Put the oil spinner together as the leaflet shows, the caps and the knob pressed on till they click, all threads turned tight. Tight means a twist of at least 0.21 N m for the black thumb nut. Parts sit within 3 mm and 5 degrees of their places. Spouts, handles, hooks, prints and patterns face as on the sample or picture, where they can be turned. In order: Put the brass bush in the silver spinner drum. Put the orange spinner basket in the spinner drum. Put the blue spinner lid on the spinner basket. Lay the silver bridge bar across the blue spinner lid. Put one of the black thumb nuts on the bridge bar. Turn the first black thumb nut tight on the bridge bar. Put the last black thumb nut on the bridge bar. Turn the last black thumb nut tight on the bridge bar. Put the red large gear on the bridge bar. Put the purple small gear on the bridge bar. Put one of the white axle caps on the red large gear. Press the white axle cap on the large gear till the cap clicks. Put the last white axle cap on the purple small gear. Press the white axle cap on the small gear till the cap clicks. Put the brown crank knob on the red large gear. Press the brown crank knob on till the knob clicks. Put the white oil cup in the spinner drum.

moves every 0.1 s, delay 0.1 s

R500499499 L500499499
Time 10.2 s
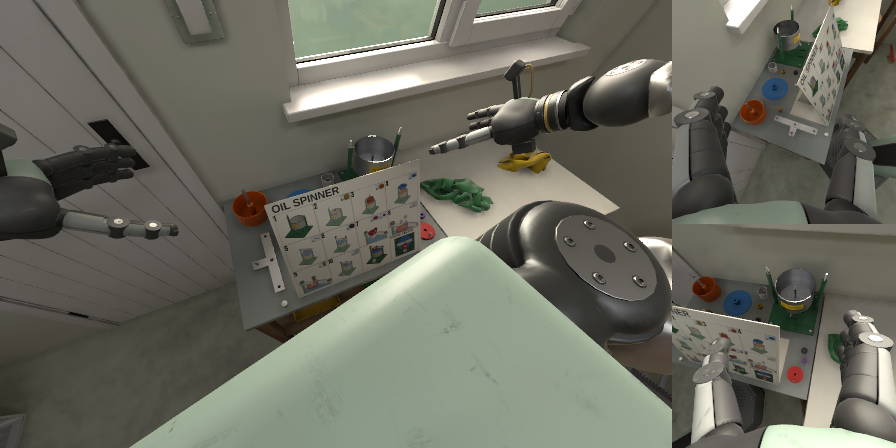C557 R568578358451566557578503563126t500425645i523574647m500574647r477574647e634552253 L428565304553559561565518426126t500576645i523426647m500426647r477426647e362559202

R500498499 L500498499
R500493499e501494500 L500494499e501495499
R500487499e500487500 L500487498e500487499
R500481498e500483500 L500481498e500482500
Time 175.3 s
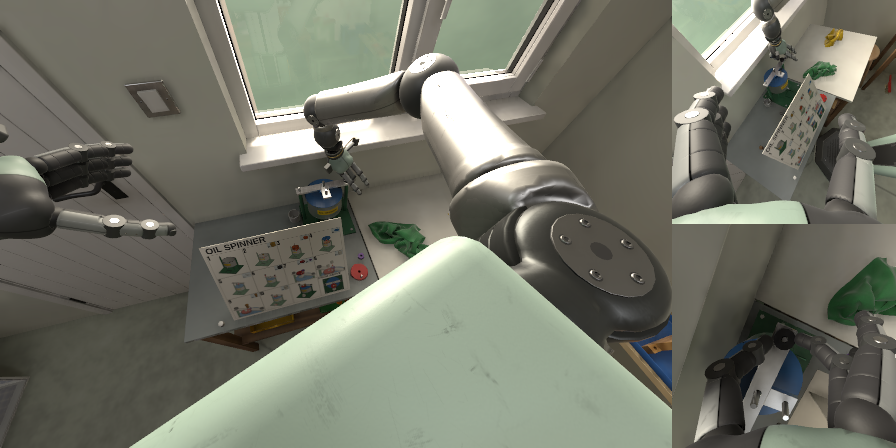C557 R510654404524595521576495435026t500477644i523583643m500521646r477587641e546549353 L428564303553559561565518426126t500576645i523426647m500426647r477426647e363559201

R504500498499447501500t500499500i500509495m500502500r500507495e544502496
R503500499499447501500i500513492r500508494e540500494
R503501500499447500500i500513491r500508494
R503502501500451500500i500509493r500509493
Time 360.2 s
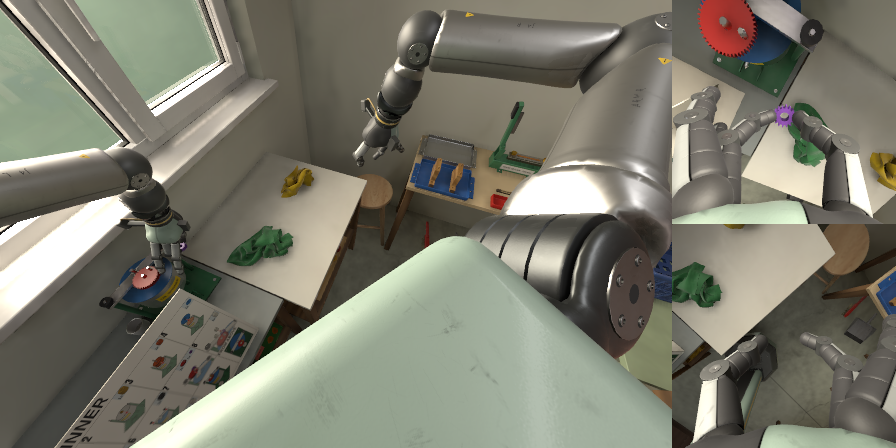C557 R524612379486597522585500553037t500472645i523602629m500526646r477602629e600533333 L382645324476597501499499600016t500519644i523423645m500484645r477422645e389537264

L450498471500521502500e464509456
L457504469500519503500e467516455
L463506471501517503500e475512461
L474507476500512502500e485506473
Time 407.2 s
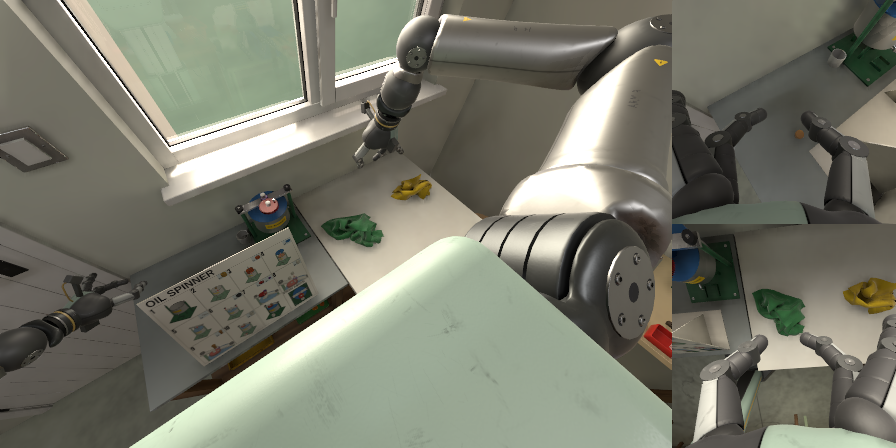C557 R525613380486597522585500553037t500472645i523602629m500526646r477602629e601534334 L352664302509564576599499488039t500529645i523398629m500472647r477397629e393615191

L525554498
L521551498e521516507
L516545498e517512510
L509534498
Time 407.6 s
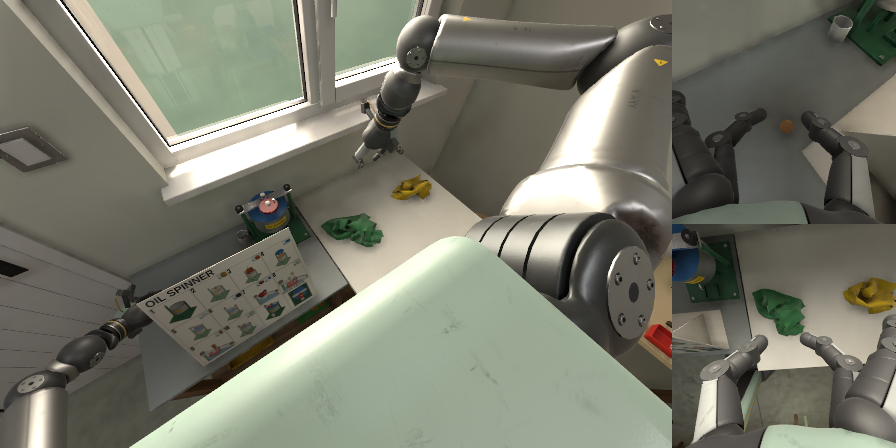C557 R525613380486597522585500553037t500472645i523602629m500526646r477602629e601534334 L362687302509564576599499488039t500529645i523398629m500472647r477397629e403623192

L505523498
L502510499
hold
hold
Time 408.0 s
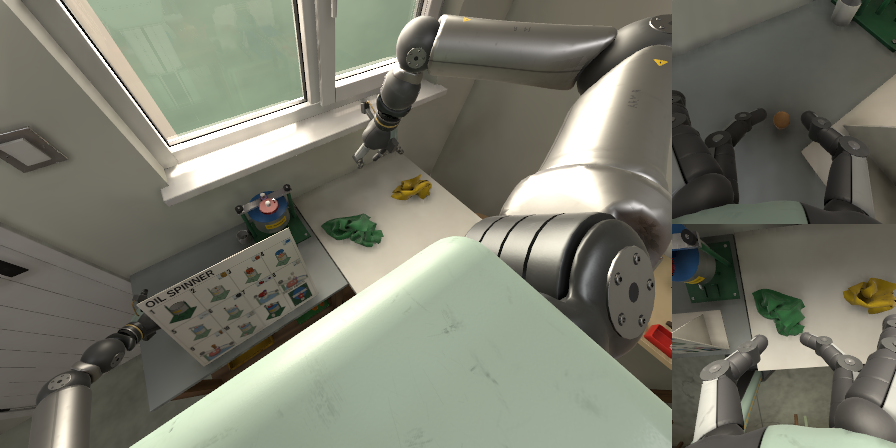C557 R525613380486597522585500553037t500472645i523602629m500526646r477602629e601534334 L364696302509564576599500488039t500529645i523398629m500472647r477397629e405625194

L500502500
L499505501
L500507501
L500509500
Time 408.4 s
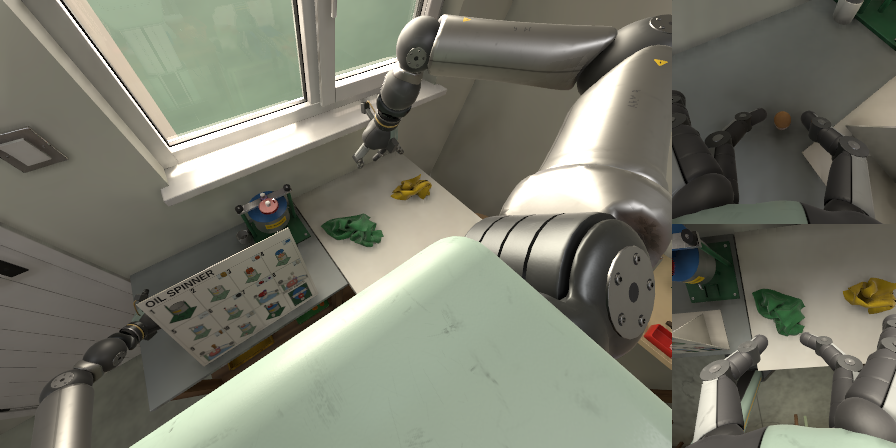C557 R525613380486597522585500553037t500472645i523602629m500526646r477602629e601534334 L364698302509564576599500489039t500529645i523398629m500472647r477397629e405625195

L501510499
L501508499
L500505499
hold
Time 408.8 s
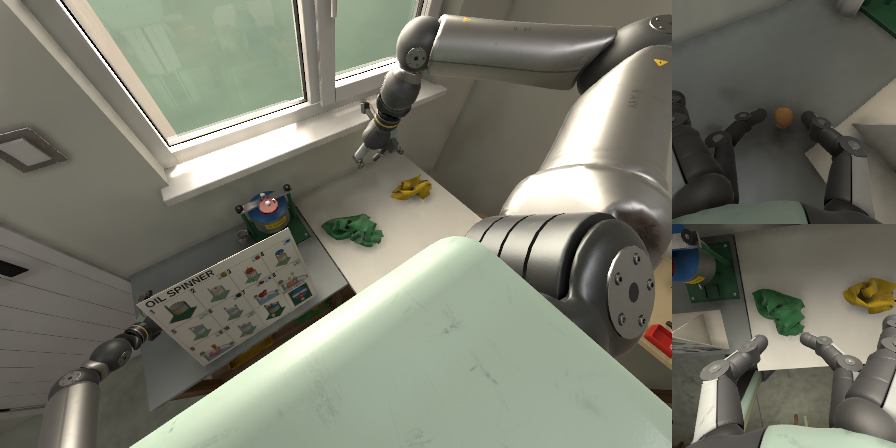C557 R525613380486597522585500553037t500472645i523602629m500526646r477602629e601534334 L364702302509564576599500489039t500529645i523398629m500472647r477397629e405625197

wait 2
L501499499t500497500m500504500
Lt500493500m500508500
Lt500490500m500511500
Lt500489500m500506500
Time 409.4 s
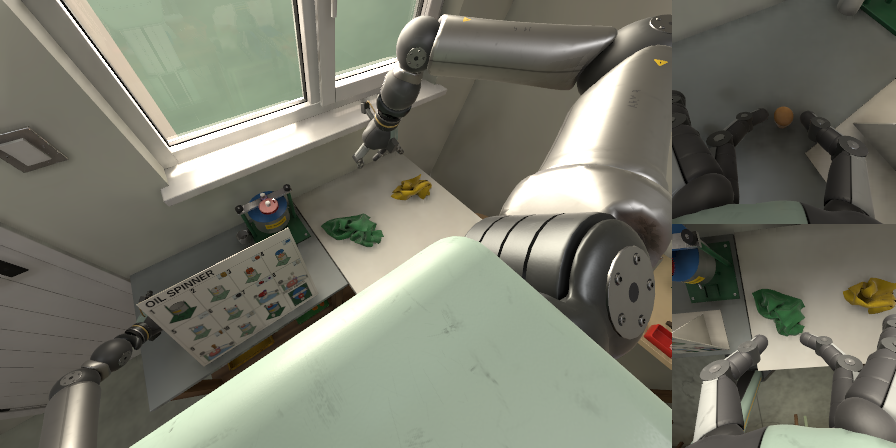C557 R525613380486597522585500553037t500472645i523602629m500526646r477602629e601534334 L364702302509564576599500489034t500527645i523398629m500475647r477397629e405625198

Lt500495500m500506500
Lt500495500
Lt500497499i500501501m500509497r500502502
Lt500492497i500503503m500516494r500506505
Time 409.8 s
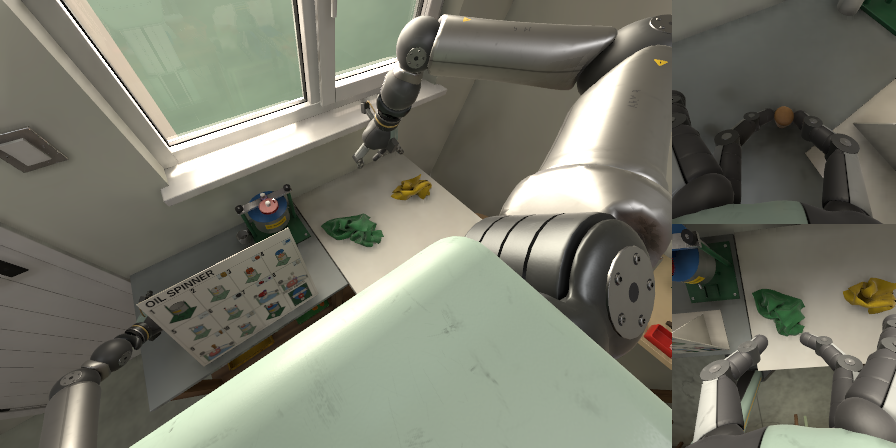C557 R525613380486597522585500553037t500472645i523602629m500526646r477602629e601534334 L364702302509564576599500489019t500519645i523398629m500482648r477397629e405625198

Lt500488495i500506505m500521491
Li500506505m500519492r500506505
Lt500487495i500506505m500520492r500506505
Li500506505r500506505
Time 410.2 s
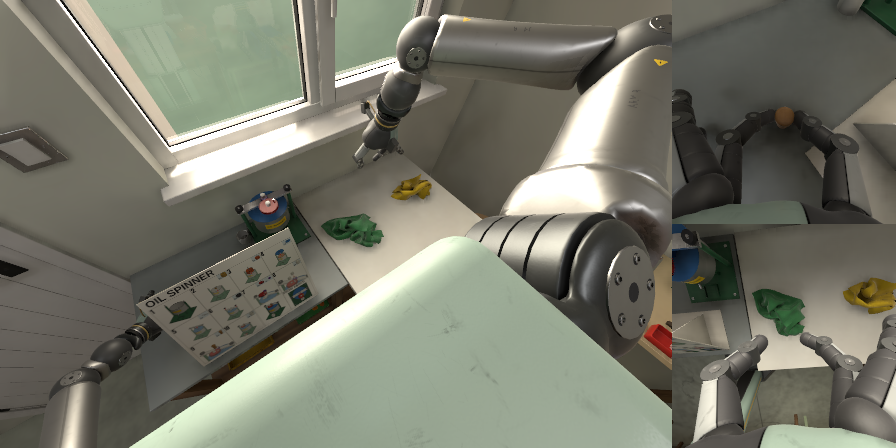C557 R525613380486597522585500553037t500472645i523602629m500526646r477602629e601534334 L364702302509564576599500489016t500518645i523402633m500484647r477403634e405625198

Li500507505r500507505
Li500507504r500507504
Li500507504r500504503
Li500507504r500505503
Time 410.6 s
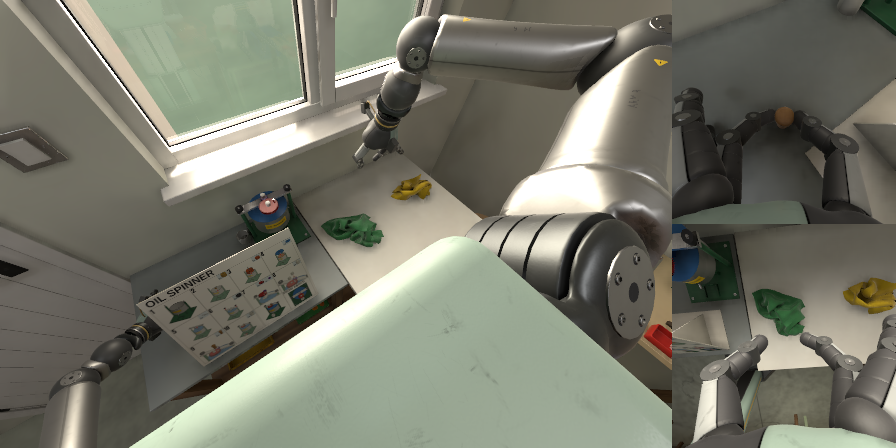C557 R525613380486597522585500553037t500472645i523602629m500526646r477602629e601534334 L364702302509564576599500489016t500518645i523410639m500484647r477411640e405625198

Li500507504r500505503
Li500507504r500501501
Li500506503r500501501
hold
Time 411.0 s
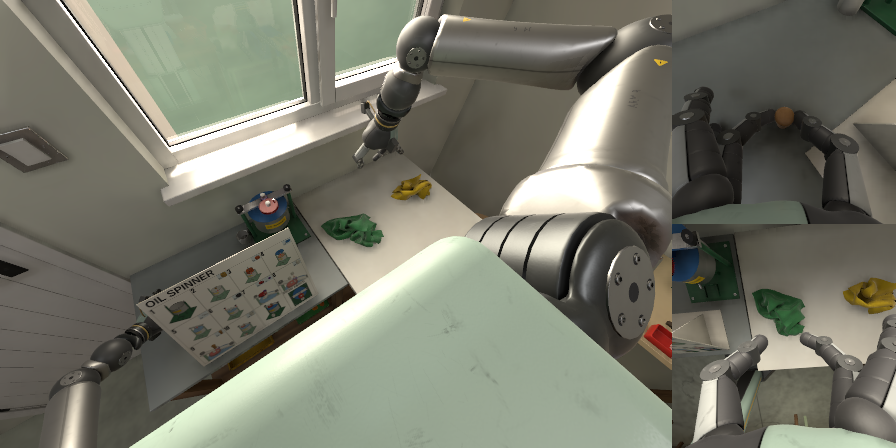C557 R525613380486597522585500553037t500472645i523602629m500526646r477602629e601534334 L364702302509564576599500489016t500518645i523418643m500484647r477415642e405625198

Lr500498498
L500492500500501500500
L500480501
L498466506500502501500
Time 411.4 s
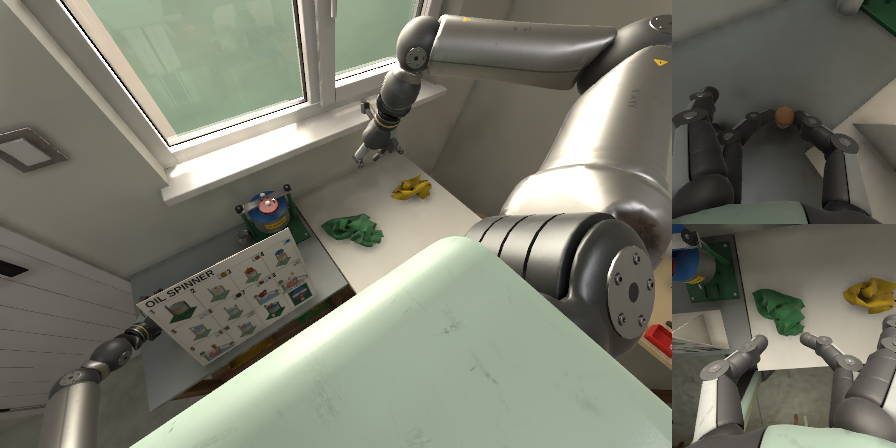C557 R525613380486597522585500553037t500472645i523602629m500526646r477602629e601534334 L364701302509564576599500488016t500518645i523421645m500484647r477415643e405625197

L498456514500503500500
L496449523500503500500
L496448530500504500500
L499448533500505500500
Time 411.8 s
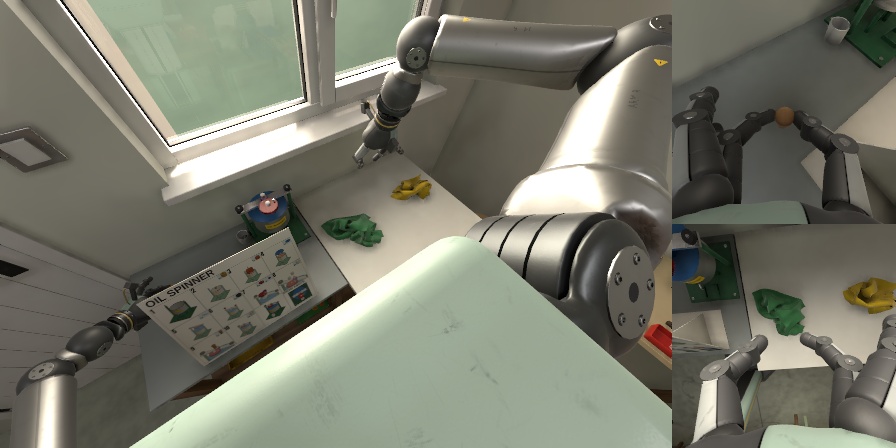C557 R525613380486597522585500553037t500472645i523602629m500526646r477602629e601534334 L363683308511564576599500485016t500518645i523421645m500484647r477417643e402623197

L506448535500505500500
L517451533500504500500
L530455529500504499500
L541459525501505499500
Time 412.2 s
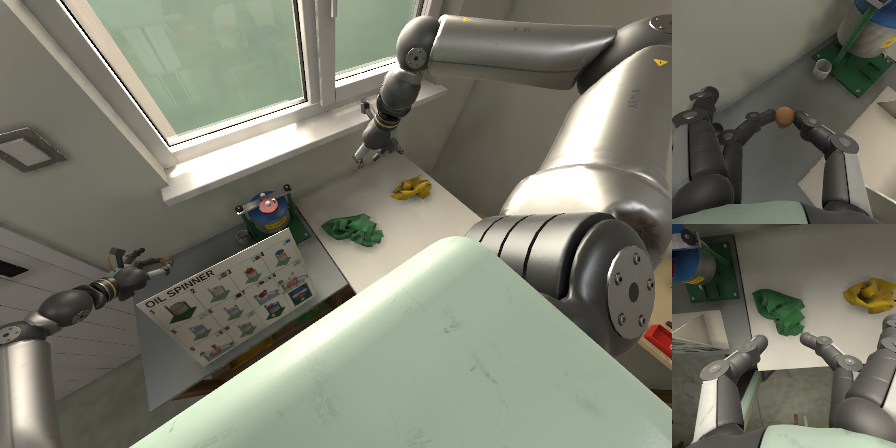C557 R525613379486597522585500553037t500472645i523602629m500526646r477602629e601534334 L366662323516565574598500479016t500518645i523421645m500484647r477417643e396619207

L547465521501505500500
L551470519500504500500
L553472517500503500500
L555474517
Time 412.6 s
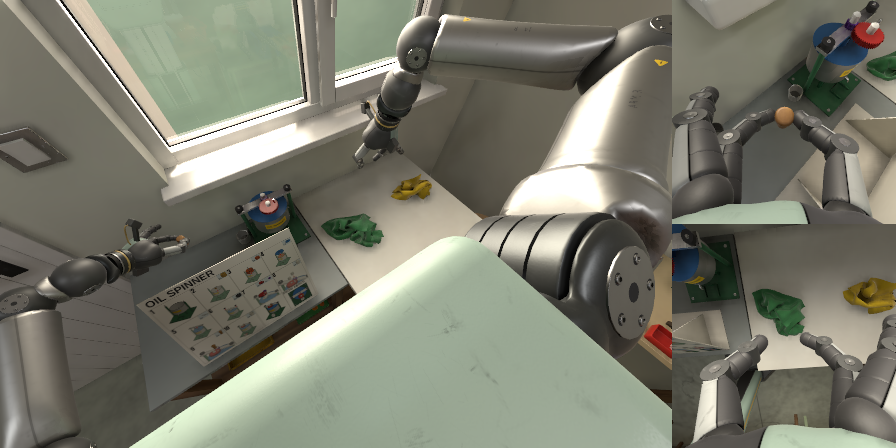C557 R525613379486597522585500553037t500472645i523602629m500526646r477602629e601534334 L385647333521565573596500472016t500518645i523421645m500484647r477417643e398620214

L554476518
L556479521
L554486525
L553495529
